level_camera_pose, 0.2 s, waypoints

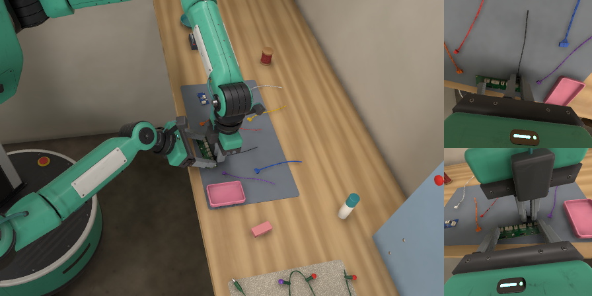R 42 854 647, 80 54 28, 33 0 -94, 85. L 82 853 632, -5 100 -2, 34 0 -94, 11. Camera 870, 8 79 61, 99 -10 0
R511713412580554528533500406085 L520713408495600498534500406011

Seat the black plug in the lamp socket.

R511716412578555528533501406085 L521713408496600499534500406018
